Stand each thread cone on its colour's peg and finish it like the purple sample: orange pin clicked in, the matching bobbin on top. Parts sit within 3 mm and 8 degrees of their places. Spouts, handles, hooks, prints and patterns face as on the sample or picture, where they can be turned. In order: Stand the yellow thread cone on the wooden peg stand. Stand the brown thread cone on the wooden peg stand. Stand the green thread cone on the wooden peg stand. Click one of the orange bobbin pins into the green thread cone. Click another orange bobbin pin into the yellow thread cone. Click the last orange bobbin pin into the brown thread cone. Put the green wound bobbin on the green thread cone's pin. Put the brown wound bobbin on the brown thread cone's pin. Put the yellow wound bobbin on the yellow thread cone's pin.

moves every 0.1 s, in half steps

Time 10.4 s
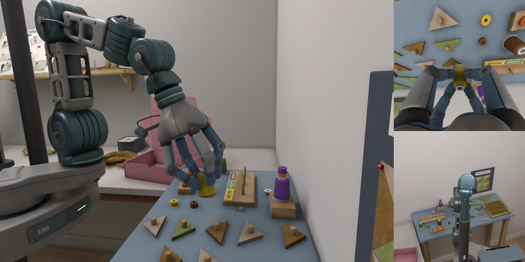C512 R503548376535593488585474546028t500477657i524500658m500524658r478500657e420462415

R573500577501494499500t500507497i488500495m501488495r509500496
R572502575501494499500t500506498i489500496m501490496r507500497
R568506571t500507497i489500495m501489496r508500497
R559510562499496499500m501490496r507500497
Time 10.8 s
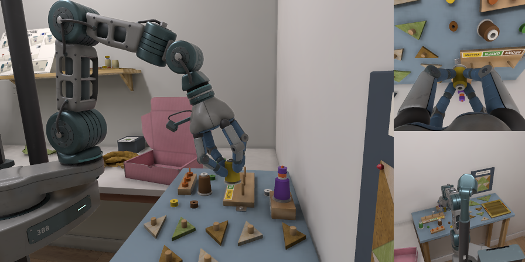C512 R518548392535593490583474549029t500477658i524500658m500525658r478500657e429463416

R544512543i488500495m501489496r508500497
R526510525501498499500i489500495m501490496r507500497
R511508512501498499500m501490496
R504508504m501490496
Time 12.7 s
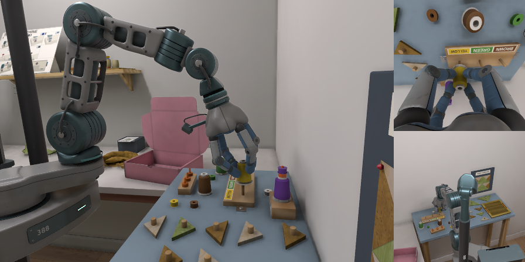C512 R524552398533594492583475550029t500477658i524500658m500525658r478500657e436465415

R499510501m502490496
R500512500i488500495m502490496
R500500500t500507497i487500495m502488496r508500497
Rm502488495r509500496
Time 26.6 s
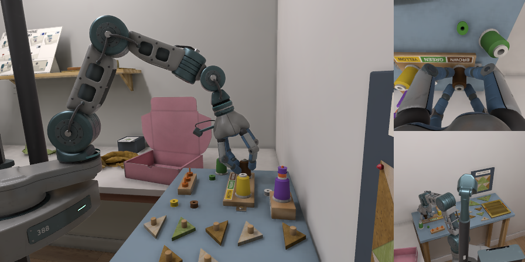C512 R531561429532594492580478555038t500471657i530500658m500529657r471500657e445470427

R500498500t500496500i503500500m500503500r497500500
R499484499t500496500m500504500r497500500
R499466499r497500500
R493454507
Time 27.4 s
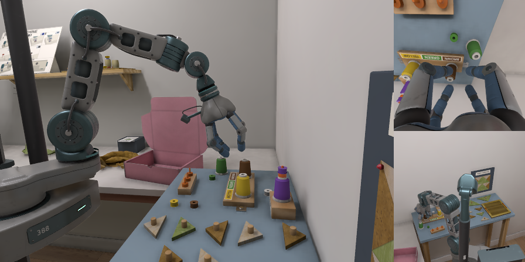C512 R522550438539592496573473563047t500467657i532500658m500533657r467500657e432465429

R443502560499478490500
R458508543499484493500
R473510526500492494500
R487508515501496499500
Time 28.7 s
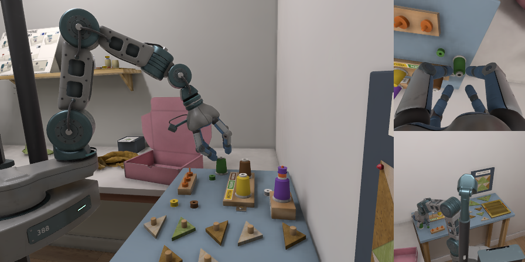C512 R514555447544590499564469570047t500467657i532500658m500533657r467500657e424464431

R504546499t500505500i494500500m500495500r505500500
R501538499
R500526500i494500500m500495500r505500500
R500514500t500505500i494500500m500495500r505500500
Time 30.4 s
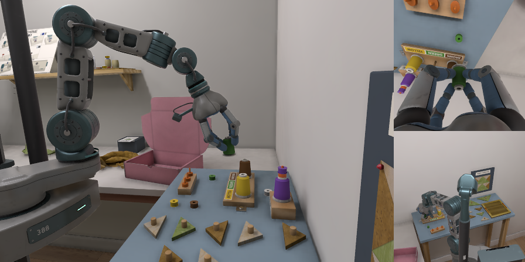C512 R520544433544590500564469570028t500476657i523500658m500523657r475500658e423463426

R536488402t500507497i489499495m500492496r510499496
R532512412t500506498i490499496m500493497r509499497
R527528424i490499496
R518532452i490499496
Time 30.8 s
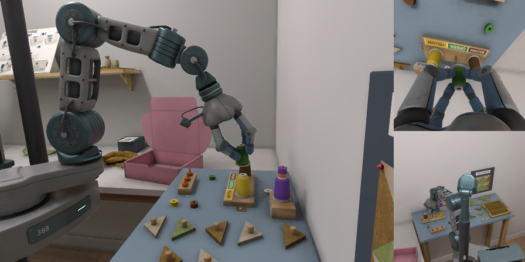C512 R527548415543590500564469570028t500476658i523500658m500523657r475500658e430464419

R509528478i490499496r509499496
R500520494
R499512499
hold
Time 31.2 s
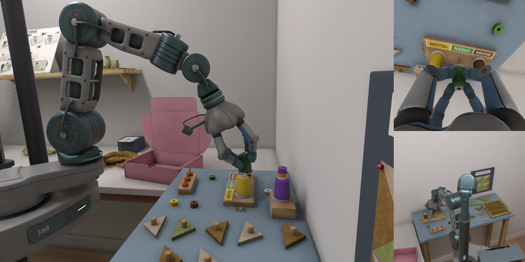C512 R527551413543590500564469570028t500476658i523500658m500523657r475500657e433464418

hold
hold
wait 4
R500500500500500503500
R501502501498500510500t500506497i490499496r509499497
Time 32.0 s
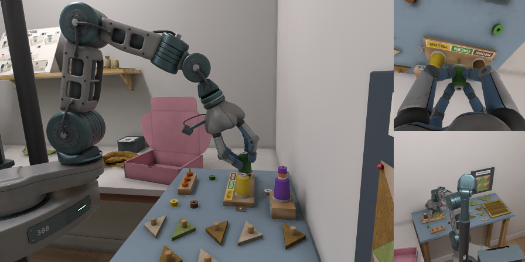C512 R527551414542591500565470570028t500476658i523500658m500523657r475500657e433464418

R501506501497500511500i490499496r509499497
R500510500i490499496m500494498r509499497
R497510500i490499496r509499497
R499512501i490499496r509499497
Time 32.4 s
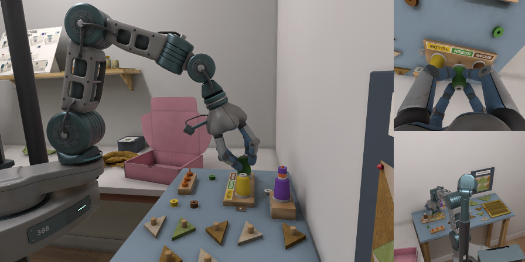C512 R527553414538592499566474571029t500476657i523500658m500524657r475500658e436465418

R500512500i490499496m500493497r509499496
R500512500i490499496r509499496
R500510500i490499496r509499496
R500510500i490499496r509499497
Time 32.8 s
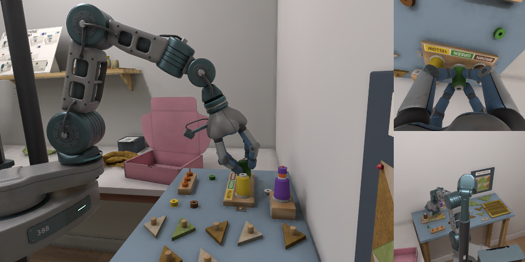C512 R527556414538592499566474571029t500476657i523500658m500523657r475500657e437465418

R500512500i490498496r509498497
R499512499i490498496r509498497
R500512500i490498496r509498497
R500512500i490498496r509498497
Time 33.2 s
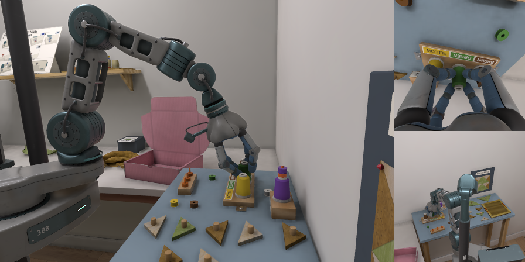C512 R527559414538592499566474571029t500476657i523500658m500523657r475500658e438466418

R500512500i490498496r509498497
R500510500i490498495r509498496
R500510500i490498495r509498496
R499510499i490498495r509498496
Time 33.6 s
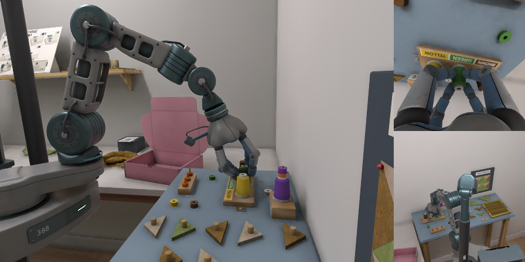C512 R527561414538592499566474571029t500476657i523500658m500523657r475500658e439466418

R499508499i490498496r509498497
R500500500t500507497i488498495m501492497r511498496
Rt500508497i487498495m501491496r511498495
Ri487498495r511498495
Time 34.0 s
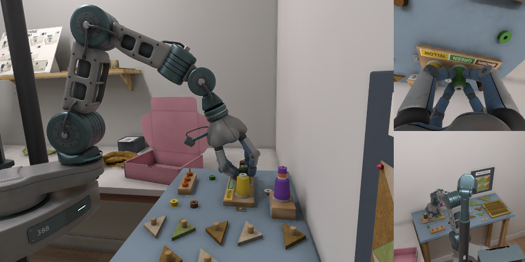C512 R527561414538592499566474571028t500476657i523500657m500523657r475500657e439466418

Ri487498495r511498495
Ri487498495m501491497r511498496
Ri488498495r511498496
Rt500507497i489498495m501493497r509498496
Rt500503499i496499499m500497499r504499499
Rt500499500i501500500m500501500r499500500
Rt500497500i503500500m500503500r497500500
Rt500496500i505500500m500505500r496500500
hold
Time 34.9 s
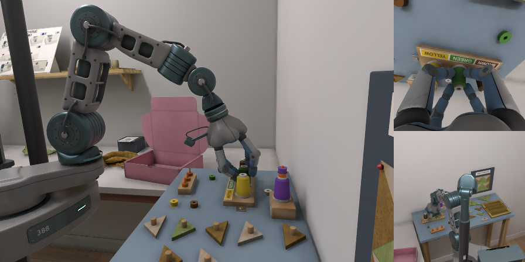C512 R527561414538592499566474571035t500472657i527500658m500527657r472500657e439466418

Ri505500500
Rt500499500m500502500
R500498500t500497500i504500499m500503500r497500500
R500484500t500496500i503500499m500504500r497500500
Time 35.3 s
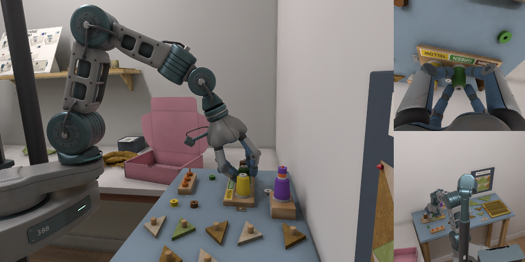C512 R527561414538592499566474571041t500470657i531500658m500530657r469500658e439466418

R499464499i503500500r497500500
R490450501500500503500
R476450507501500507500
R447462514501500516500m500501500
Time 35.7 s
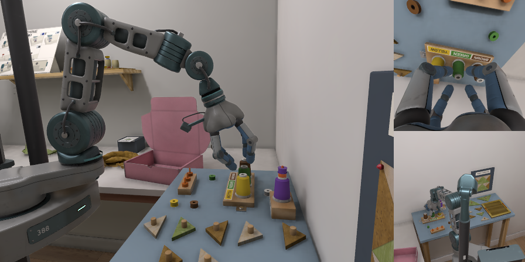C512 R525552414536593499566475571046t500467657i533500658m500532657r467500658e434464418

R422478522501500524500t500503500i496500500m500497500r504500500
R406494526501500530500t500507500i493500500m500494500r507500500
R403504526501500535500t500504499i494500498m500495498r506500498
R409512523501500535500t500505500i494500500m500496500r505500500
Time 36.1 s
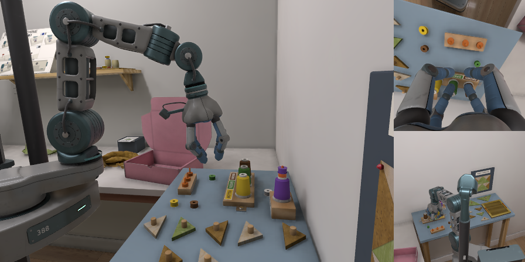C512 R503550420514599500570490570036t500472657i527500657m500528656r473500657e426463420

R419518522501500530500t500504500i495500500m500496500r505500500
R439518517501500521500m500498501r503500501
R460514510501500513500t500504500i496500500m500497500r504500500
R479510504501500507500t500503500m500496500r503500500
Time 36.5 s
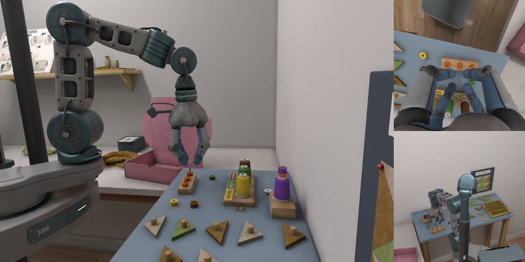C512 R492553423502600500571499570030t500476657i523500657m500525657r477500657e423463421

R490508501
Rt500502499i495500498m500496499r505500498
R500502500t500501500i499500500m500499500r501500500
Rt500502499i497500499m500498499r503500499
Rt500504498i494500497m500494497r506500497
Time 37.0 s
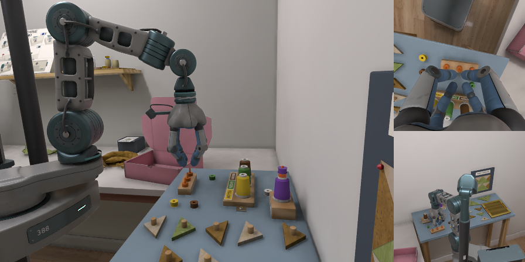C512 R491554423500600500571499570023t500479657i520500657m500521657r480500657e423463421

Rt500500501i501500501m500500501r499500501
hold
hold
Rt500499500
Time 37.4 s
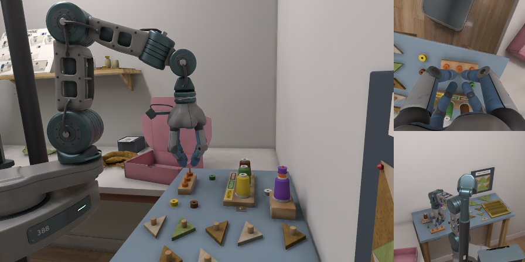C512 R491554423500600500571499570022t500479658i520500657m500521657r480500657e423463421

R500502500499500501500
R494516500i501500500r499500500
R490534501t500504500i496500500m500496500r504500500
R492542500i495500500m500495500r505500500
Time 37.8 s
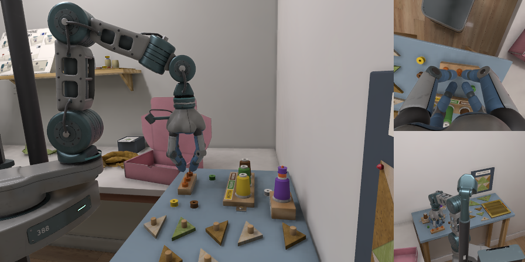C512 R490559424500600500571500571020t500481657i519500658m500520658r481500658e424463421

R496538498t500505500i495500500m500495500r505500500
R499526499t500505500i495500500m500495500r505500500
R497516500t500505500i495500500m500495500r505500500
Rt500505500i495500500m500495500r505500500
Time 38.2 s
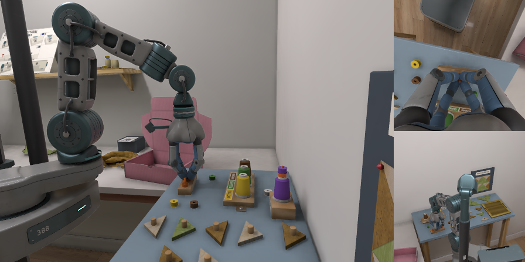C512 R489564423500600500571500570008t500487658i513500658m500514658r487500658e426463421

R500502500t500505500i495500500m500495500r506500500
Rt500505500i494500500m500494500r506500500
Rt500506499i494500499m500494499r507500499
R500500500t500504498i494500497m500494497r506500497
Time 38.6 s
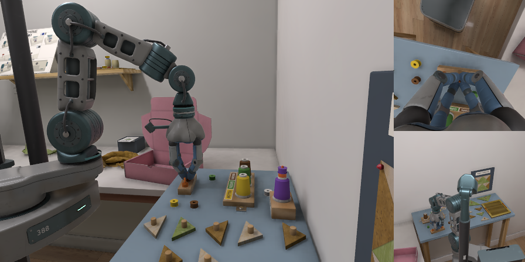C512 R489564423500600500571500570003t500490659i511500659m500512659r489500659e426463421

R500486500t500511493i483500489m500483489r517500489e493500507
R503466500t500517489i473500481m500473482r527500481
R517450495t500519487i470500478m500471479r530500478
R538444488i471500479r529500479
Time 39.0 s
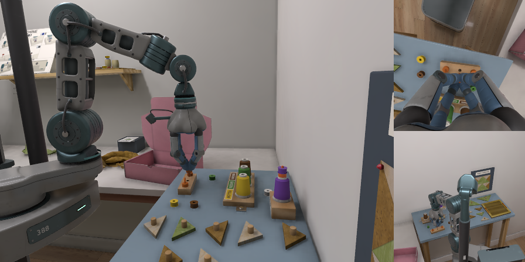C512 R492556423500600500571500570000t500492657i509500657m500509657r491500658e425463422

R566448482
R585458479i472500480
R597468474
R601476473
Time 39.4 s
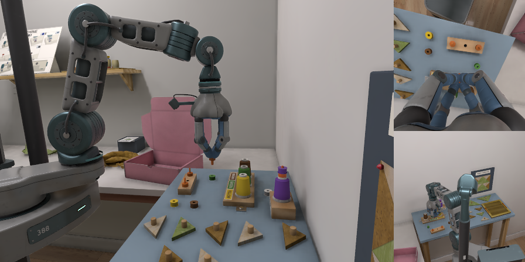C512 R510547418499600500571501570000t500492657i509500657m500509657r491500657e437465418

R595484475
R585490477
R564496483
R541500488
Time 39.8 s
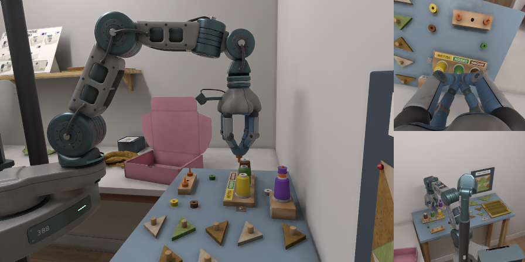C512 R526545414499600500571501570000t500492657i509500657m500509657r491500657e454471414

R523502495
R511504497
hold
hold
